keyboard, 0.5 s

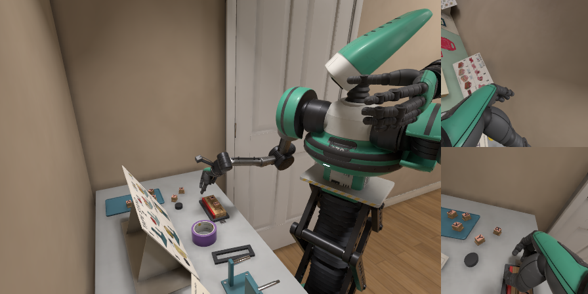R -91 630 1051, -37 93 -6, -17 0 99, 21, tips 15 22 124, 15 72 126, 6 43 74, -10 40 66, -22 39 60. L 246 84 463, -98 9 20, 18 -18 97, 96, tips 15 12 123, 21 -106 124, 4 -106 125, -13 -107 122, -28 -104 102. Base. Camera 718, 0 38 93, 100 1 0

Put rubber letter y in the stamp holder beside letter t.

R> a82 f14 w26 e18 j11
